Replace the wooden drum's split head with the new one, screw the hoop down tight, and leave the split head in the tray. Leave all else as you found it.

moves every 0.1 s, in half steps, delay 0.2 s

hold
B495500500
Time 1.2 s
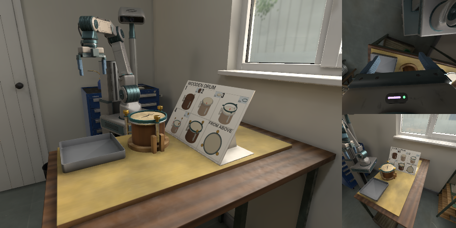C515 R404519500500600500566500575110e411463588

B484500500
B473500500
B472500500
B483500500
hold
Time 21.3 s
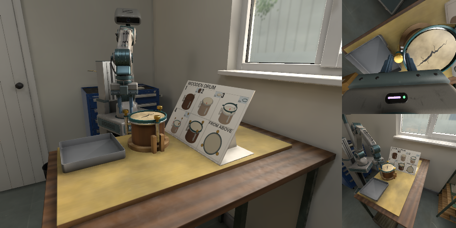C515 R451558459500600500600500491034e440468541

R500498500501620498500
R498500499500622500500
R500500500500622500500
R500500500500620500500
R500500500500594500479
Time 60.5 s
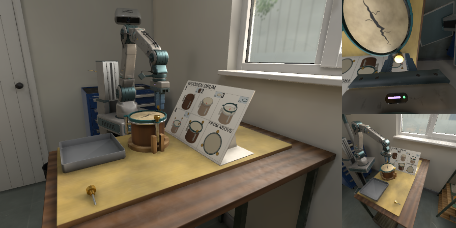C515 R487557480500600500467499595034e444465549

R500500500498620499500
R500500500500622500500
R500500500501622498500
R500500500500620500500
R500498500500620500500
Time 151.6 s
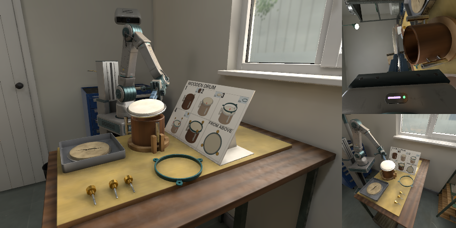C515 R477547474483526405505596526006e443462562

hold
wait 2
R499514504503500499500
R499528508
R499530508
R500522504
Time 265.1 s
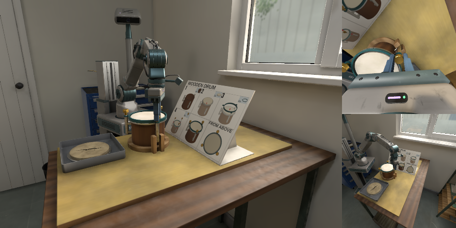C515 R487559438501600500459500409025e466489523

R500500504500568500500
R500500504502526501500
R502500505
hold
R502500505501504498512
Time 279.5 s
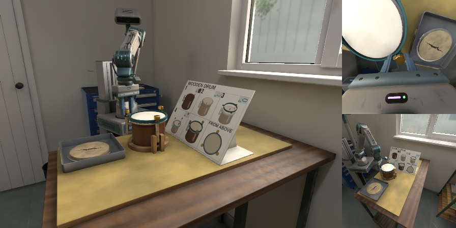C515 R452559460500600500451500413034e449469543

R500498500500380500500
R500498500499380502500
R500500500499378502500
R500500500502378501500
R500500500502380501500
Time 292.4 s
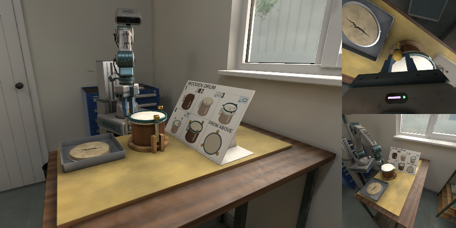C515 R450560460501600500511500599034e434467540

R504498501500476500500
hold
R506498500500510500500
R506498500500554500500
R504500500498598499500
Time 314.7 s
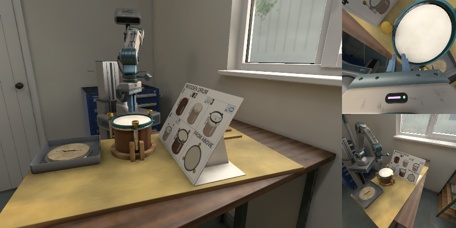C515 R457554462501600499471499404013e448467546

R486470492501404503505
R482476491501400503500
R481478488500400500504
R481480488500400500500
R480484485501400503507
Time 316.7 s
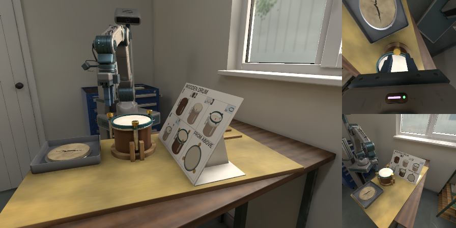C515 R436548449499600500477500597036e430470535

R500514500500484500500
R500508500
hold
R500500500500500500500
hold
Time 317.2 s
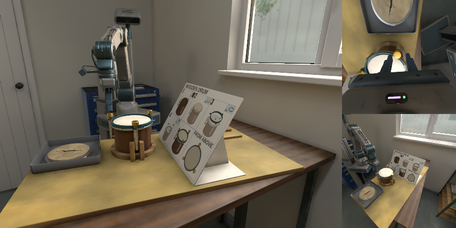C515 R436552448500600500461500592036e430470534

hold
hold
R503516497
R507532492
R507532494
R501522496500500500477
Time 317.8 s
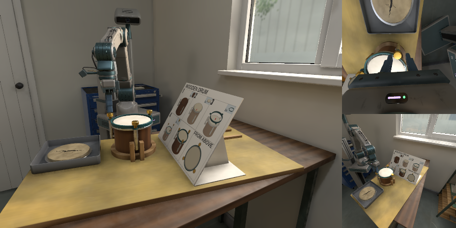C515 R437556447500600500461500592036e430471532

R500510500
hold
hold
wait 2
R500504500500546500500
R500504500498594499500
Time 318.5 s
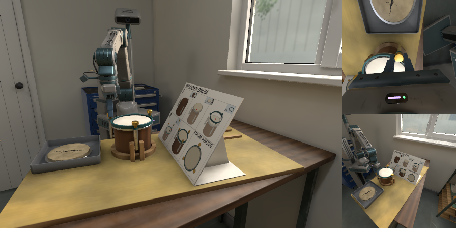C515 R437557447500600500461500592024e430471531

R500504500499614497500
R500500500502468501500
hold
hold
hold
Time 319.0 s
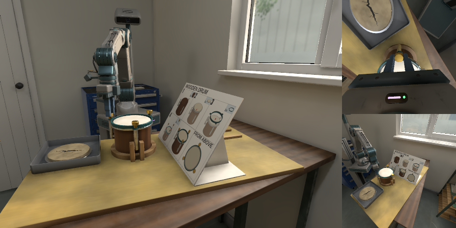C515 R437557447500600499487501599024e431471532

hold
R500500500500538500500
R500500500500576500500
R500500500500594500500
R500500500499596497500
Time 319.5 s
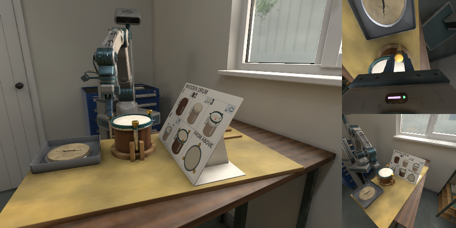C515 R437557447499600500504500600024e432471532

R500500500499596497500
R500500500500590500500
R502502501500558500500
R501502498500524500500
R500502500
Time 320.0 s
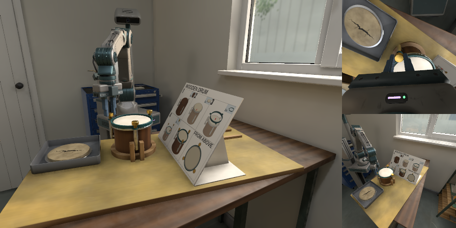C515 R437557447499600500571501570024e436472532

hold
R500502500500500500512
hold
hold
hold
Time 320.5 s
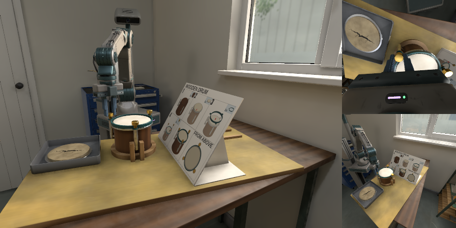C515 R437557447500600500573500568036e436472532

R500494500
R500476500
R504452501
R522428509500498500500
R545414518500494500500
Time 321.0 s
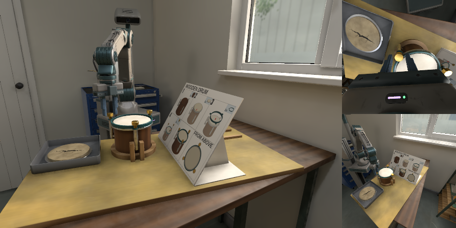C515 R437554447500600500573500568036e436471533

R571416527500482500500
R588424533500472500500
R600434536500464500500
R603438537502460501500
R605442538502460501500
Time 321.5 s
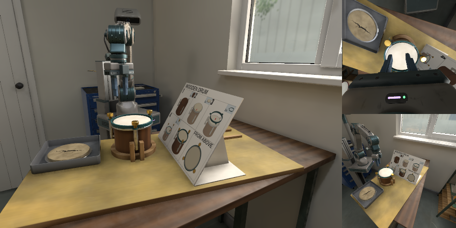C515 R456531454500600499558501581036e439468541

R607446539500462500500
R609450540501460498500
R611454540501460498500
R614462539502460501500
R615468540500460500500
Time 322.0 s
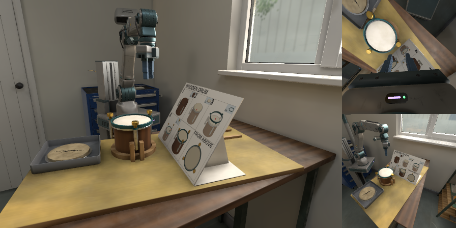C515 R483518464500600500528500596036e445468543

R617480541500460500500
R618490543501460498500
R618506543501460498500
R615522542500462500500
R609542540500468500500
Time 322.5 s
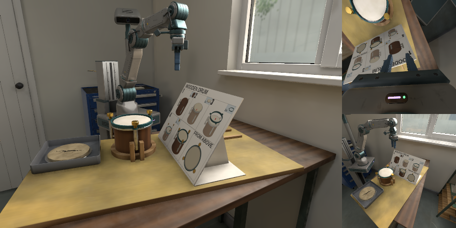C515 R517513476500600500487500599036e459474539

R605558538500476500500
R597572537501488498500
R590582534501496498500
R580590530
R572598529
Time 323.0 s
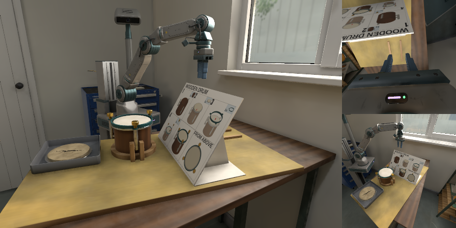C515 R542527485500600500470500595036e474484538

R567604527
R561606525
R557610523
R552612521
R548614519
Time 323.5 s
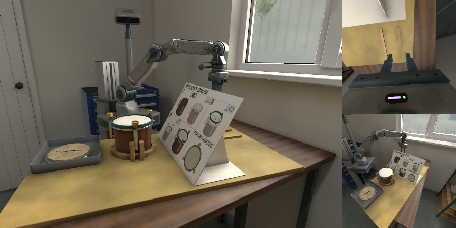C515 R560554492500600500470499595036e486494537

R541612516
R528596511
R515572506
R506544502
R502522501
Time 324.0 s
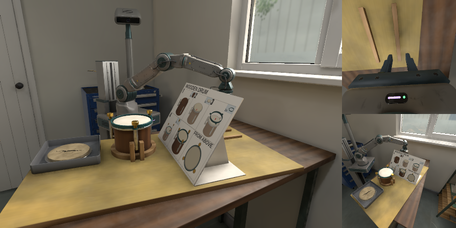C515 R571584497500600500470500595036e495505536

R500508500
hold
hold
hold
hold
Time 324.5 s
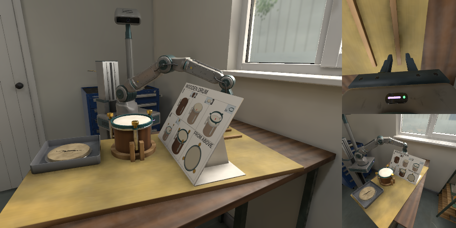C515 R571587497500600500470500595036e495506536

R500502500
R500506500
R501510498
R501512498
R501512498
R498512499
R499512497
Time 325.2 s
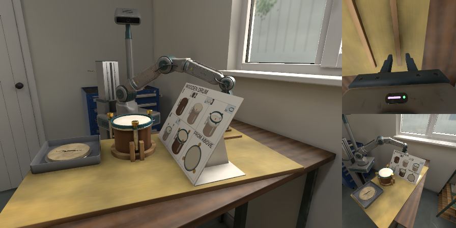C515 R571589497500600500470500595036e496507536

R501510498
R500510500
R500512500
R500512500
R500510500
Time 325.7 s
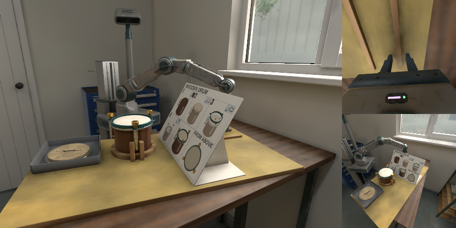C515 R571592496500600500470500595036e496508535

R500508500
R500506500
R500508500
R500500500
hold
hold
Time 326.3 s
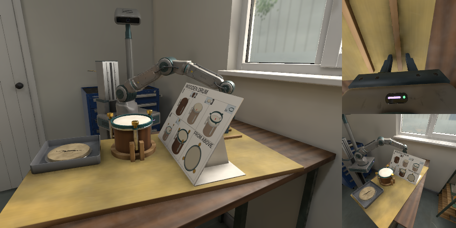C515 R571594496500600501470500595036e496509535

hold
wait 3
R500498500500500500464
hold
hold
hold
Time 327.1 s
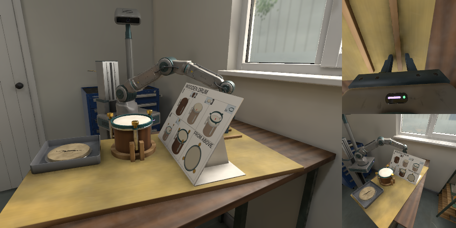C515 R571594497500600500470500595014e496509535

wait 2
R499498502
R500498504
R501498507
R500498511498498499500
R500498517
R501498524500498500500
R502498533500496500500
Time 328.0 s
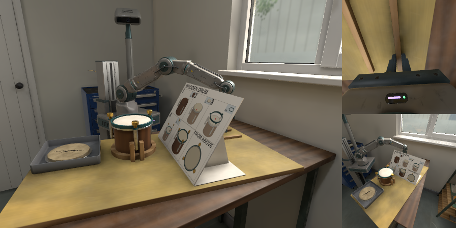C515 R571594496500600500470500595014e496508535

R501498541
R501498550502494501500
R504498553
R510498549502494501500
R513498548
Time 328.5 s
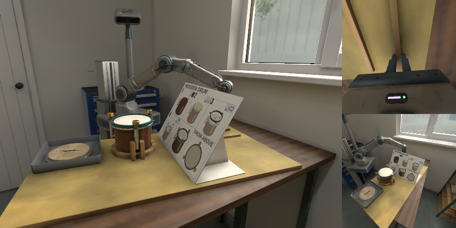C515 R570594501499600499467501595014e496505538

R515498554503494497500
R515500560505494498500
R517500561
R519500555503494497500
R519500549
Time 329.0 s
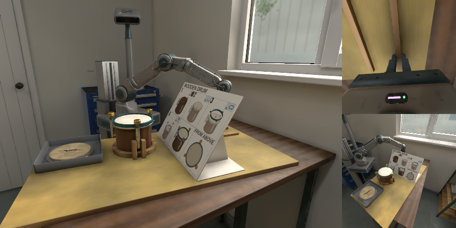C515 R570594507498600498465501594014e495503540

R519500544
R519500544
R518500546506496496500
hold
R518500540
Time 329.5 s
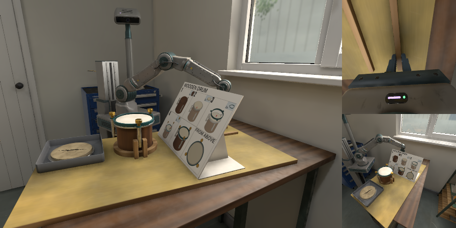C515 R570594508498600498465501593014e495502542

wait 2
R518500540
R519500544
R521500549506496496500
R521500554
R521500554504496495500
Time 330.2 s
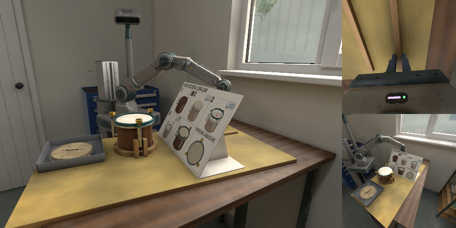C515 R570594510498600498464501593013e496502542

R522500558504494495500
R522500567
R524500570
R524500564504496495500
R521500556504496495500
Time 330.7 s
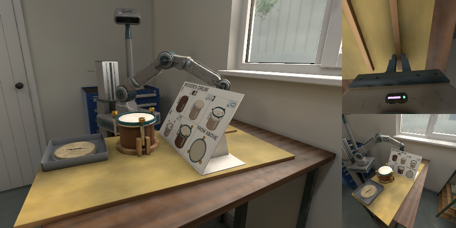C515 R571594517498600498462501592014e496500546

R521500556504496495500
R520500558504496495500
R519500559504494495500
R519500559
R521500560
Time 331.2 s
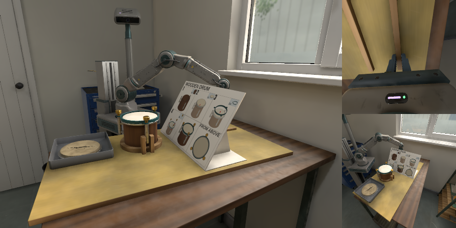C515 R572594524498600498460501592014e496499549

R522500558504496495500
R520500558504496495500
R519500555504496495500
R518500551504496495500
R517500548
